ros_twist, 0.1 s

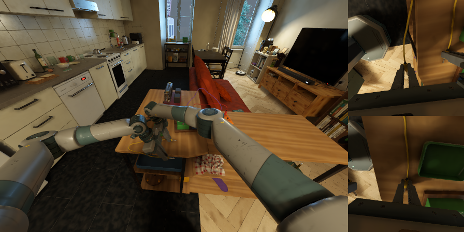R 669 35 16, -4 -36 -93, 99 -12 0, 12. L 509 50 53, -4 -42 -91, 100 -10 0, 12. Base. Head 0 38. Camera 142 2 633, 78 0 -62, 0 -100 0

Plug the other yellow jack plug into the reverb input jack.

right_twist: {linear: {x: 0.009, y: -0.013, z: 0.079}, angular: {x: 0.00, y: 0.00, z: 0.00}}
right_gripper: {position: 0.000}
left_twist: {linear: {x: 0.005, y: -0.010, z: 0.029}, angular: {x: 0.00, y: 0.00, z: 0.00}}
left_gripper: {position: 0.000}
cmd_vel: {linear: {x: 0.000, y: 0.000}, angular: {z: 0.00}}
head: {pan: 0.00, tilt: 0.00}
